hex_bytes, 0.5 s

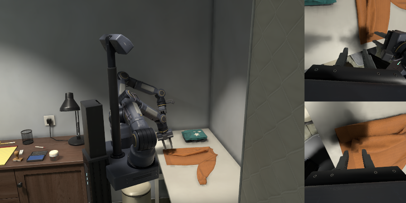R 93 879 1806, 26 97 0, 97 -26 0, 35. L 78 762 1975, 15 91 -40, -14 -38 -91, 38. Base. Camera 1702, -1 29 96, 100 3 0

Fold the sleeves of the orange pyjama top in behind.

6AC98558193D7A2A16A7D800800800800800800A7B800800800
